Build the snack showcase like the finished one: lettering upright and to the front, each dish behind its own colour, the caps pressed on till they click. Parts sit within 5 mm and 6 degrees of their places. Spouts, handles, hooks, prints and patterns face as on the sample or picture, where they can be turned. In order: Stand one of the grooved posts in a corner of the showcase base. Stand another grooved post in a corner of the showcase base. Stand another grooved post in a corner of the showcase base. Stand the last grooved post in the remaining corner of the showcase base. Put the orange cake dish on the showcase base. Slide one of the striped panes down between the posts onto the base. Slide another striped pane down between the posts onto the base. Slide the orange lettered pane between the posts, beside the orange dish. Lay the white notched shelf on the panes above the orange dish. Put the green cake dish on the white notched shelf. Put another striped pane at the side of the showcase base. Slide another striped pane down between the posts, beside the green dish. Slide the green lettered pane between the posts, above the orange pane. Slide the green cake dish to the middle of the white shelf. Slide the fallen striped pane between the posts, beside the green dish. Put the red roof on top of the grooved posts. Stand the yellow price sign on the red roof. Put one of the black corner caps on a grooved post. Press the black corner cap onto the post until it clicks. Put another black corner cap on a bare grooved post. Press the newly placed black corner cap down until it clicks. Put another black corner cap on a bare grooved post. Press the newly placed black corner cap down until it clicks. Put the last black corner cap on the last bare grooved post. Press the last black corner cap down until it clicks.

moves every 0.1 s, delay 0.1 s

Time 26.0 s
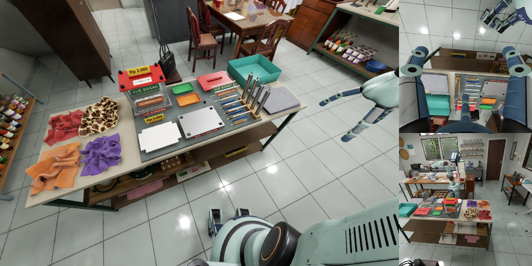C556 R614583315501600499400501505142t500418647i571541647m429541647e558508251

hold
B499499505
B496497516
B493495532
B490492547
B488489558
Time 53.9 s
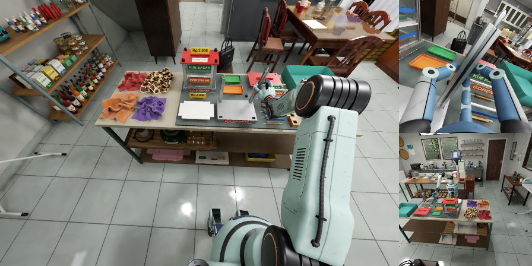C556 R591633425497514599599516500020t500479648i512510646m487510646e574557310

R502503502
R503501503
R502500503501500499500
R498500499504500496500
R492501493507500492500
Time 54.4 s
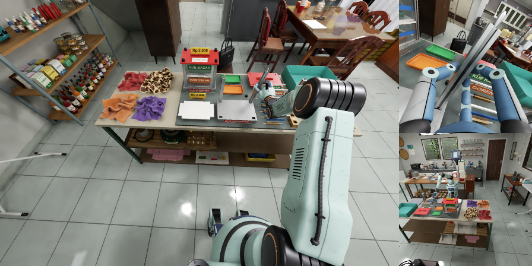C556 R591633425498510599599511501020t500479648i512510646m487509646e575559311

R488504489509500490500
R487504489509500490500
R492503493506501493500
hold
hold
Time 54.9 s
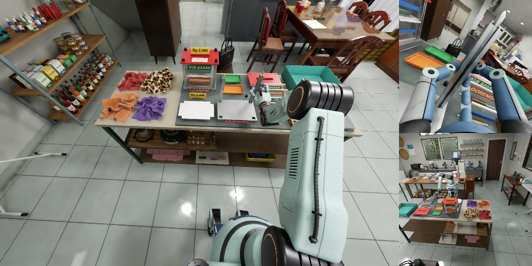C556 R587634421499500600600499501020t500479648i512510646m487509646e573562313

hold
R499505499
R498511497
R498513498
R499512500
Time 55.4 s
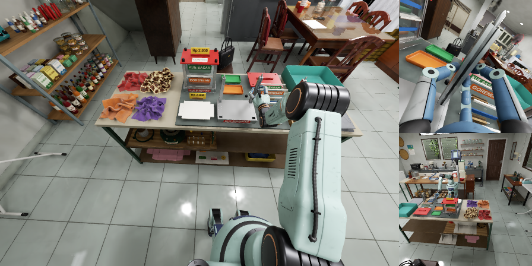C556 R586638421499500600600499501020t500479648i512510646m487510646e573565314

R500508500
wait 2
Rt500507497i499496499m500496499
Rt500501500i499500500m500500501
Rt500498500i502501500m498501500
Rt500496500i504502500m496502500
Rt500491499i511504500m490504500
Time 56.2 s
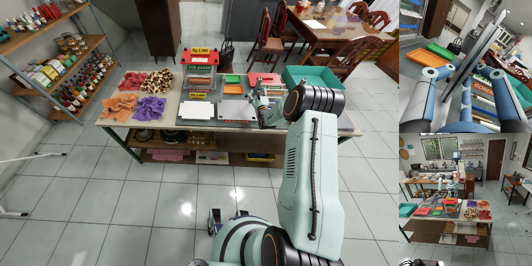C556 R586640421499500600600499501023t500477648i513511647m486511646e573567315

Rt500493498i511504500m489504500
Rt500497499i508502500m493502501
Rt500501499
Rm499500500
hold
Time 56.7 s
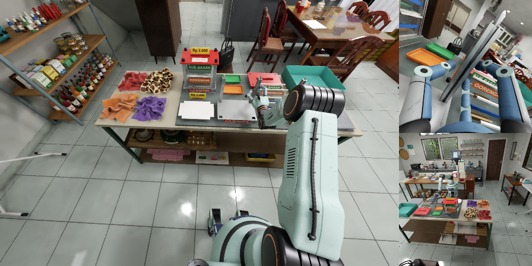C556 R586640421499500600600499501041t500471647i524514647m476514647e573567315

Rt500501500
hold
hold
hold
R500500493t500497500i502501500m497501500
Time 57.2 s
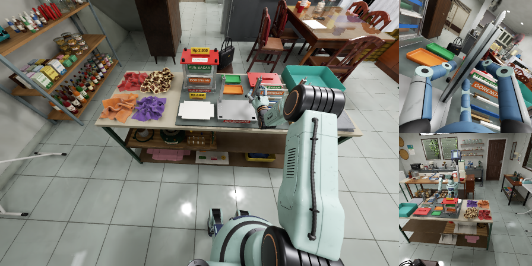C556 R586640421499500600600499501040t500472647i524514647m476514646e573567315

R501500484t500492500i507504500m493504500
R503498473
R506495465
R518488466500501500500
R531482472
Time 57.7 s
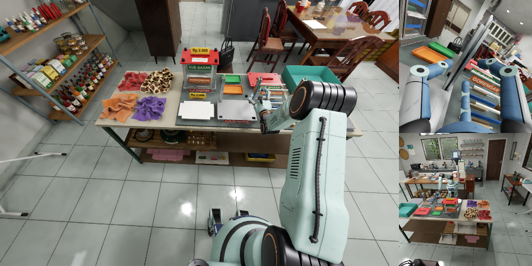C556 R590637406500500600600500500056t500464647i531518647m469518646e576559310

R541477480
R544476488500501500500
R547479491
R550485492500501500500
R551495492
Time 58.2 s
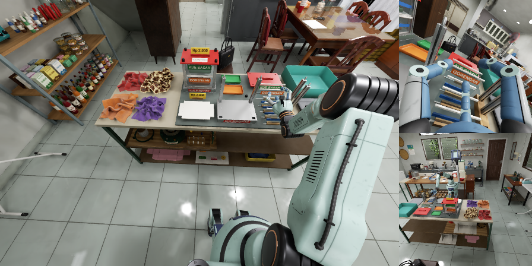C556 R611627399501501600600500499056t500464647i531518647m469518646e588552301

R551505492501501501500
R550516492501502501500
R547523492500502500500
R544526493
R540525496500501500500
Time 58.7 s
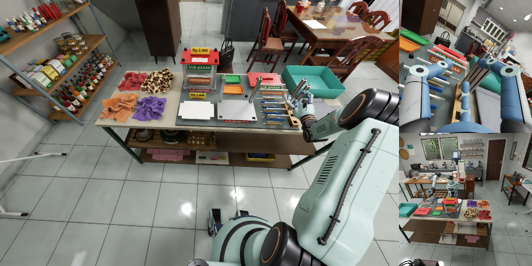C556 R640635395503500600600500497056t500464647i531518647m469518646e603564298

R532521504
R521513513500501500500
R511506521
R503502524
R500500521
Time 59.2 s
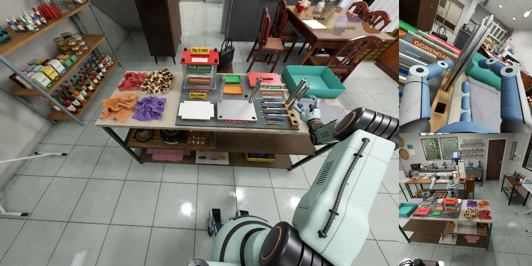C556 R651641401504500600600500496056t500464647i531518647m469518646e608577300

R499500514
R499500508
hold
hold
hold
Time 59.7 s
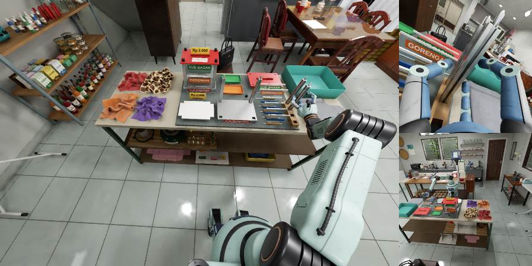C556 R651641407504500600600500496056t500464647i531518647m469518646e607579301

Rt500512500i490494500m510494500
hold
Rt500512500i490494500m510494500
Rt500512500i489494500m510494500
Rt500510500i490494500m510494500
Rt500502498i497498498m503498498
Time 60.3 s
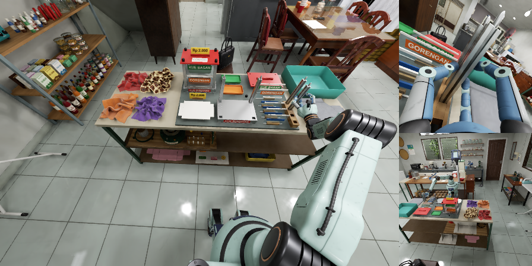C556 R651641407504500600600500496026t500479648i518512648m482512647e607579301

Rt500505496i496495496m504496496
Rt500507495i495494495m505495495
Ri496495497m504495497
Rt500510497i496494498m504494498
Rm503494499
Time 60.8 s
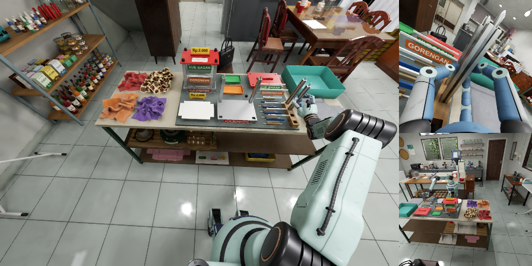C556 R651641407504500600600500496023t500479646i515510645m485510644e607579301

Rt500509497m502494499
hold
R500495500i497493498m502493498
R501488500
R501478500
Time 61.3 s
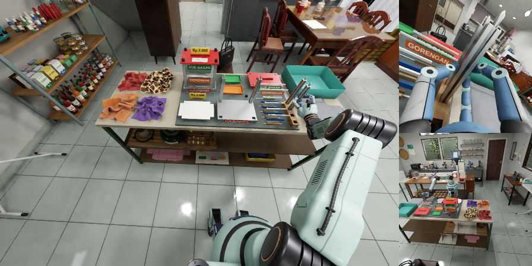C556 R651640406504500600600500496022t500479647i515510645m485510645e607577301

R500470500
R497460500501500499500i499493498m502494498
R492453499501500498500
R483452498501499498500
R471455496502499498500
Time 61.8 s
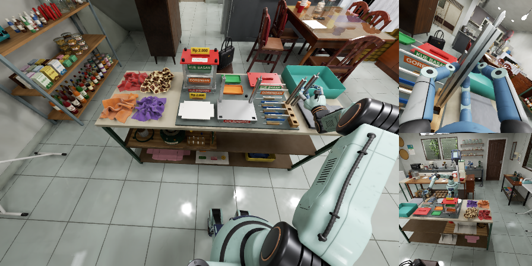C556 R648620406504499600600498496023t500478647i515510645m485510645e602559297

R460466494502499498500i500493498m501494498
R451479493502499497500
R446491492501499497500
R445500492501499498500i494496497m506496497
R445506491501499498500
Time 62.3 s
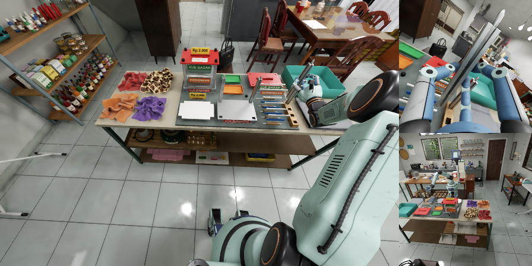C556 R621607401503496600600494497023t500478647i515510645m485510645e587543296

R445508491502499498500
R445508491502499498500
R445508492501498498500i497494498m502495499
R445508492
R445507491501499498500
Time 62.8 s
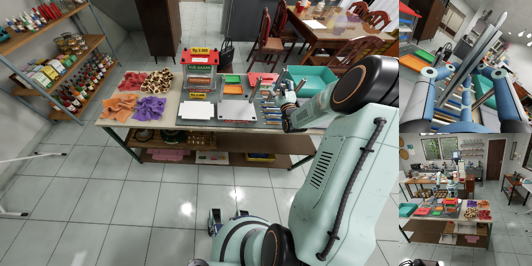C556 R590612396501494600600491499020t500479647i513511644m487510644e573539298

R446508491502499498500
R445508492502499498500
R445508492i498493498m502495498
R444508491501499498500
R446508491501499498500
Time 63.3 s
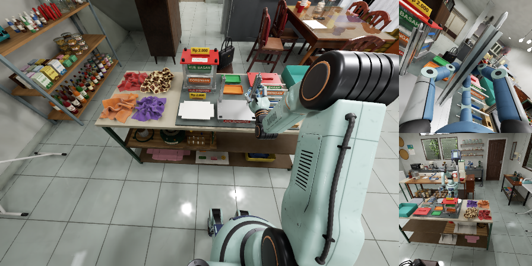C556 R564615392500491600599488499020t500479647i513510644m488510644e558540302

R444508491501499498500
R447509491
R450511491501499499500
R460513493501499498500
R472514496501499498500i499493498m501494498
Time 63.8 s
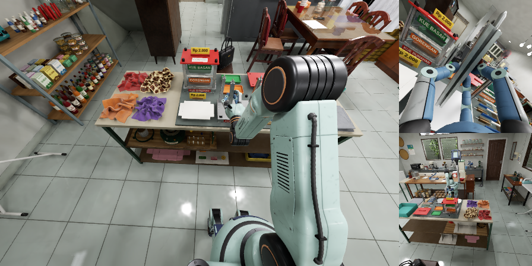C556 R535621387498489599599484500020t500479647i513510645m488510644e541544306

R484512498501499499500
R492509499
R497507499
R499505499i499493498m500495499
R500503500
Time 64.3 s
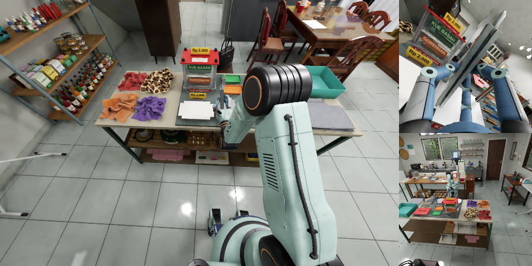C556 R529626386497488599599483501020t500478647i513510644m488509644e537549308

hold
hold
hold
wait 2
R499503498501500500500
R498507496501499499500
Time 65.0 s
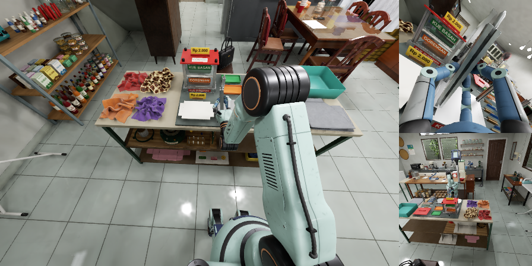C556 R529627385497488599599483501020t500478647i513510644m487509644e537550309

R498509496501499499500
R499510496
R498509497501500500500i500493499m499495500
R498507498
R498505498
